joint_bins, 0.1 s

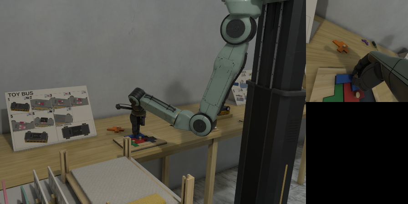R joints 43 10 98 -33 -90 58, 388 -425 43, 0 0 -100, -29 -96 0, 4, tips 20 44 148, 31 70 149, 8 65 149, -13 52 68. Torso joints 640. Base. Camera 654 918 576, -25 -93 -25, -97 25 2

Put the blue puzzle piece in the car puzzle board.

128 128 127 128 129 129 0 128 128 128 128 128 128 128 128 128 128 128 128 128 128 128 128
